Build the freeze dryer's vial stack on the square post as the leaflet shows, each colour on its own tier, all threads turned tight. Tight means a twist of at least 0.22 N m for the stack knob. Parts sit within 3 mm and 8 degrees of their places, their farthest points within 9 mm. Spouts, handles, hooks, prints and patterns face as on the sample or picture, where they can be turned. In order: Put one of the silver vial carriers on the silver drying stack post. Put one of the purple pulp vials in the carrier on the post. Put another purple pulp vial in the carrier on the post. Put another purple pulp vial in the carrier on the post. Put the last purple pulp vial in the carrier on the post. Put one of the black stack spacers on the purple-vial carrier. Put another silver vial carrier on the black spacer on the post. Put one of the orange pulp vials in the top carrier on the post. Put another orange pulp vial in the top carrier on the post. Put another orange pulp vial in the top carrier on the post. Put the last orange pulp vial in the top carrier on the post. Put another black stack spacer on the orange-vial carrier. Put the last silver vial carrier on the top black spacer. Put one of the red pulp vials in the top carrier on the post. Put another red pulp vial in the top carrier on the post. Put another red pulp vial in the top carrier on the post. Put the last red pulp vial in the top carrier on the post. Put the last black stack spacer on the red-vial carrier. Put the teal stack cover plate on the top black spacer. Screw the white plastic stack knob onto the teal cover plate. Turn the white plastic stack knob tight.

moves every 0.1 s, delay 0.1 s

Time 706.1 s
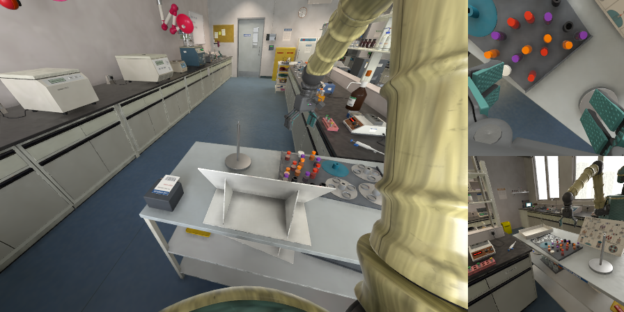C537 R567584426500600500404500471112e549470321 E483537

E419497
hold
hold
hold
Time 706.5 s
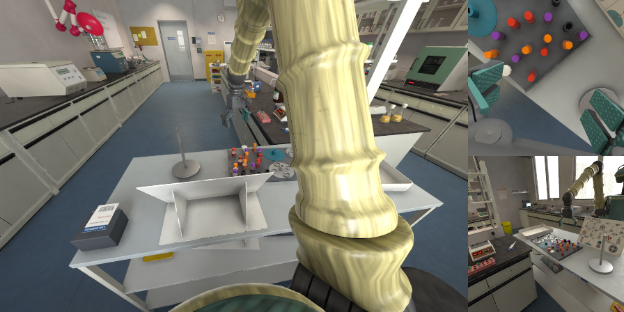C536 R500584438500600500419500442112e516471333 E464536

hold
hold
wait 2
R507502499500500500460
R516506498499501499460
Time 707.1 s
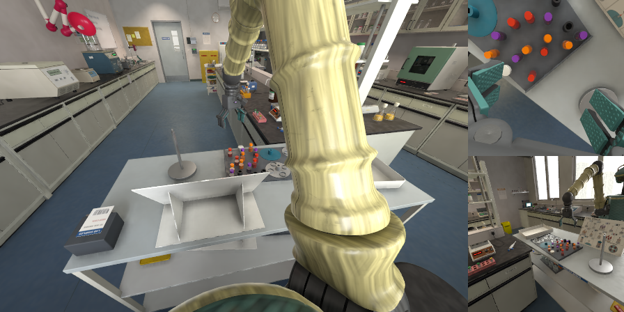C536 R497584438500600500420500441112e515471333 E463536

R530512497497503498460
R541518496495505497460
R548520495492508495474
R550520495490509493500
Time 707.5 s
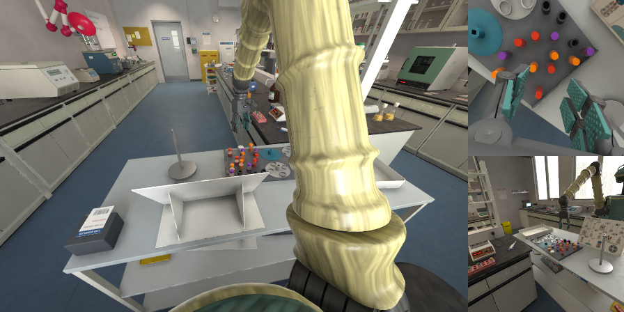C536 R512590437503600495416500445046e519472336 E463536

R550520495490510493500
R550521494490510494500
R551521494489510495500
R552521494488510495500
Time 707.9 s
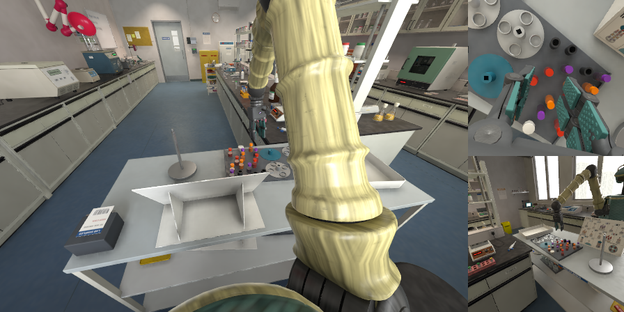C536 R534599434510597478409500459044e522477345 E463536

R550520495489510495500
R549521494489510495500
R550520494488509496500
R551521494488509496500
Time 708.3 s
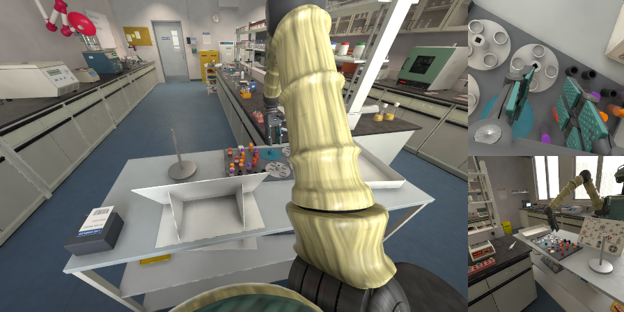C536 R556609432511591460404500473044e529487356 E463536

R551521495488510497500e518531528
R549521494488510497500e521533528
R549521494488510497500e526535527
R549521494489509498500e529536525
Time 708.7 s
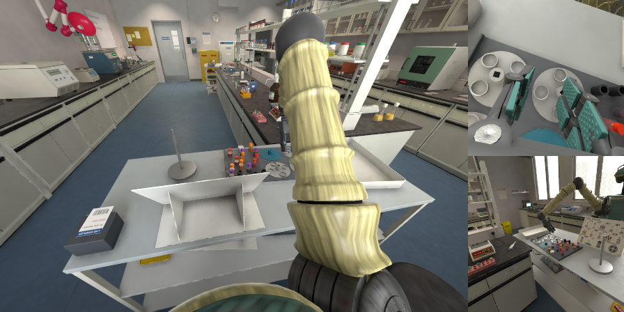C536 R578618429507581442401500488044e538500368 E463536

R547522495490508499500
R542521495492506499500
R531517496496503499500
R518511497499501500500
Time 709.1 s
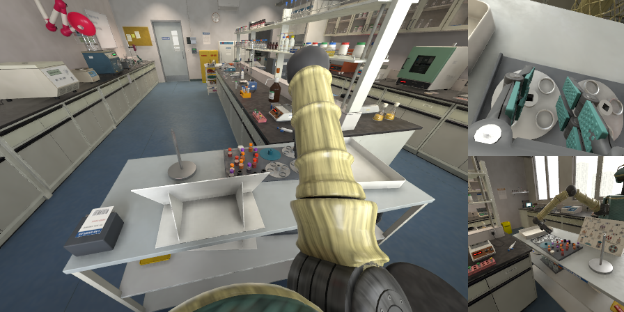C536 R597628427501572431400500499044e551515377 E463536

R506503498
R499499497
hold
hold
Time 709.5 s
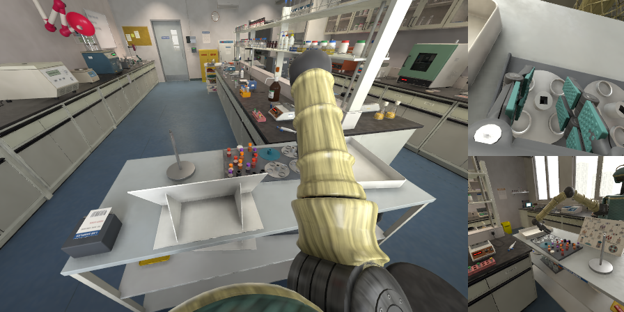C536 R599631425500572431400500499044e551518377 E463536

hold
hold
R498499498
R498500498
